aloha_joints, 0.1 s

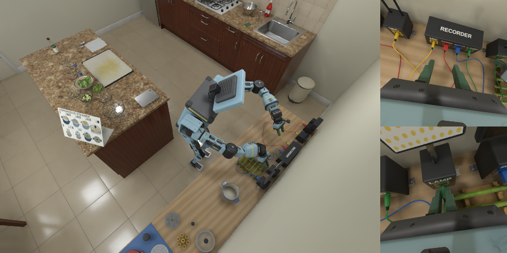R joints 97 1 -108 53 -130 60 87, 688 -48 50, 61 -16 -77, -25 -97 0, 11. L joints 103 43 -90 85 -113 56 35, 667 242 176, 56 -14 -81, -25 -97 0, 45. Torso joints 470. Base. Camera 441 -871 1643, -29 43 -85, 85 53 -2
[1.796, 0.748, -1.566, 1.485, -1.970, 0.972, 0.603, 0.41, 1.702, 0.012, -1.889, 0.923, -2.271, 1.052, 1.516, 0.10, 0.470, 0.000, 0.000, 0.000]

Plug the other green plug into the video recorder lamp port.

[1.795, 0.745, -1.566, 1.478, -1.967, 0.971, 0.600, 0.41, 1.694, -0.001, -1.885, 0.875, -2.264, 1.033, 1.488, 0.00, 0.470, 0.000, 0.000, 0.000]
